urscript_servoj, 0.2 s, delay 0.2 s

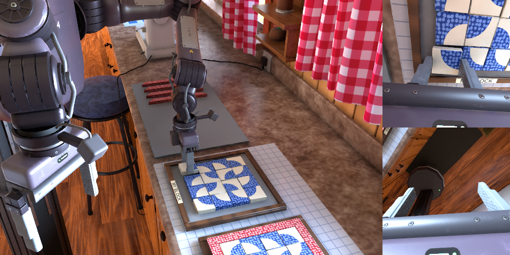R joints -22 140 24 102 -71 43 130, 468 -336 361, 0 0 -100, 0 -100 0, 110. L joints 86 56 -114 117 -60 -15 8, 387 207 48, 7 -7 -100, 66 -74 10, 49. Torso joints 908. Base. Camera 826 -625 762, -39 76 -53, 90 44 -2
servoj([-0.3800, 2.4431, 0.4247, 1.7771, -1.2421, 0.7437, 2.2680]) # right
rq_move(0) # right
servoj([1.4986, 0.9823, -1.9931, 2.0424, -1.0479, -0.2687, 0.1448]) # left
rq_move(142) # left
set_torso([0.908])
set_base([0.000, 0.000, 0.0000])

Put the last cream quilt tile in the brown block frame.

servoj([1.4773, 0.9646, -1.9969, 2.0100, -1.0263, -0.2733, 0.1282]) # left
rq_move(156) # left
set_base([0.000, 0.000, -0.0002])
